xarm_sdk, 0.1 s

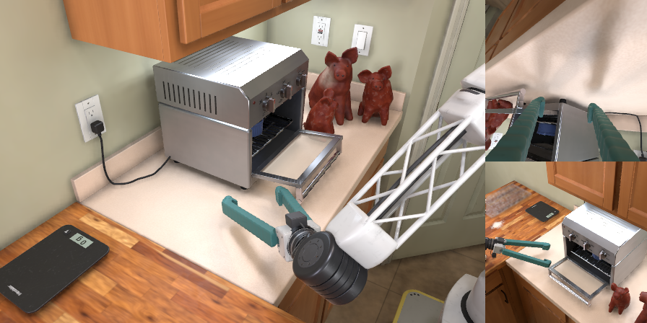R 718 338 977, 69 -61 -39, 66 76 -1, 116. Camera 316 1033 1641, 45 -70 -56, -84 -54 0
arm.set_servo_cartesian([718.3, 338.4, 976.8, -179.1, 67.1, 139.9])
arm.set_gripper_position(518)

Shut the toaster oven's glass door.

arm.set_servo_cartesian([718.2, 338.9, 954.0, -179.6, 69.8, 139.4])
